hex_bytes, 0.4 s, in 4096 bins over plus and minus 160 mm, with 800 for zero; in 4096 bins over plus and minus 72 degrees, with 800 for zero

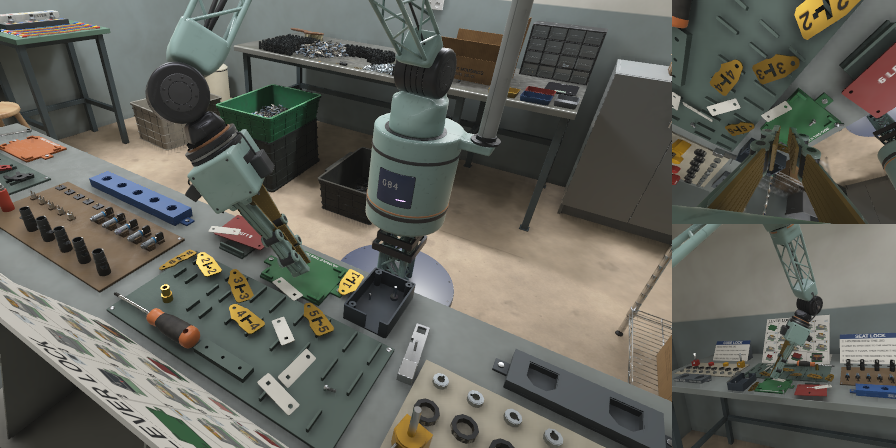R -50 480 588, 52 85 -7, 3 6 100, 17. Base. Camera 1386, 3 56 83, 100 -5 0

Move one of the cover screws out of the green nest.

89AA337408E661A966E74800800800
